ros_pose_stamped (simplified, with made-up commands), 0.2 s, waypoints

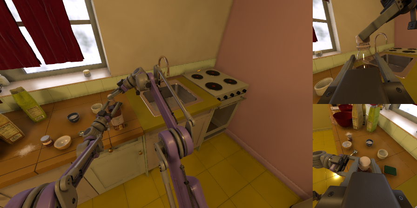R 719 -76 280, 40 72 -57, 87 -49 0, 35. L 726 -81 218, 74 -65 17, -65 -76 -1, 62. Camera 34 -40 698, 70 -36 -61, -46 -89 0
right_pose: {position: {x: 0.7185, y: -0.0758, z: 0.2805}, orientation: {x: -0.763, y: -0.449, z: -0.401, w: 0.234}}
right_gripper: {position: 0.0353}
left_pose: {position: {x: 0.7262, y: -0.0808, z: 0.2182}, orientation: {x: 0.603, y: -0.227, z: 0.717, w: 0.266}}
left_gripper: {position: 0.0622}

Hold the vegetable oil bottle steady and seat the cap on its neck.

right_pose: {position: {x: 0.7182, y: -0.0761, z: 0.2772}, orientation: {x: -0.764, y: -0.450, z: -0.399, w: 0.234}}
right_gripper: {position: 0.0254}
left_pose: {position: {x: 0.7262, y: -0.0808, z: 0.2179}, orientation: {x: 0.603, y: -0.227, z: 0.717, w: 0.266}}
left_gripper: {position: 0.0563}
